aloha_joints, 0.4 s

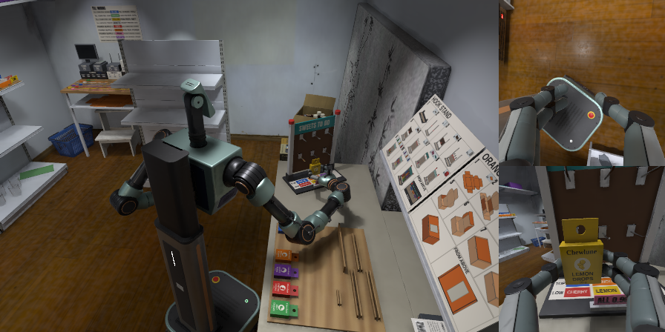R joints 16 31 82 112 -65 12, 605 -242 940, 50 86 -8, 86 -51 0, 50, tips 0 -33 145, 12 34 146, -12 34 146. L joints -55 10 133 0 -99 -142, 53 292 672, -34 14 -93, 82 52 -22, 39, tips 0 29 146, 12 -28 146, -12 -28 147. Torso joints 642. Base. Camera -678 -848 1878, 65 53 -55, 62 -79 -3
[-0.952, 0.175, 2.322, 0.003, -1.723, -2.484, 0.31, 0.000, 0.029, 0.146, 0.012, -0.028, 0.146, -0.012, -0.028, 0.147, 0.271, 0.549, 1.434, 1.946, -1.132, 0.204, 0.40, 0.000, -0.033, 0.145, 0.012, 0.034, 0.146, -0.012, 0.034, 0.146, 0.642, 0.000, 0.000, 0.000]

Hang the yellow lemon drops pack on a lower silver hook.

[-0.951, 0.175, 2.320, 0.003, -1.722, -2.484, 0.31, 0.000, 0.029, 0.146, 0.012, -0.028, 0.146, -0.012, -0.028, 0.147, 0.401, 0.476, 1.200, 1.894, -1.198, 0.092, 0.28, 0.000, -0.017, 0.141, 0.012, 0.020, 0.143, -0.012, 0.019, 0.143, 0.642, 0.000, 0.000, 0.000]
